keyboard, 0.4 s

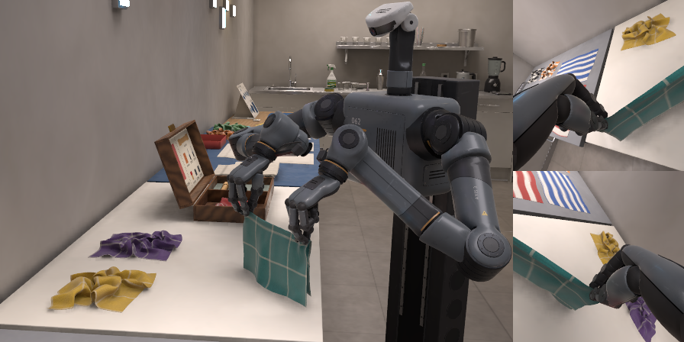R -20 405 1412, 0 100 -2, -85 -1 -52, 0, tips 16 37 124, 24 51 125, 6 51 125, -14 43 56. L 103 404 1208, -1 100 1, 86 0 52, 0, tips 16 -37 125, 24 -51 125, 6 -48 125, -14 -43 56. Base. Camera 1415, 0 21 98, 100 -1 0

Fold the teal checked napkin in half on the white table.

R> a18 r6 s10 L> a18 r5 s11
